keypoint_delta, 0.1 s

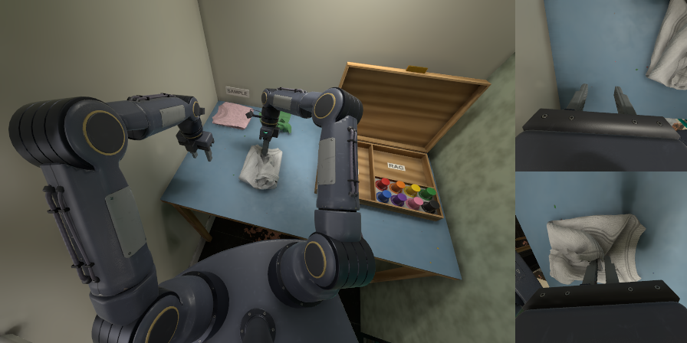R 33 660 531, -11 91 -40, 24 42 88, 13. L -210 584 446, 0 100 0, 96 0 -26, 49. Base. Head -15 57. Camera 705, 0 84 54, 100 0 0

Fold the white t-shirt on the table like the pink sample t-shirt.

R500500500499498496501502504 L500500500 B500500500 E501500
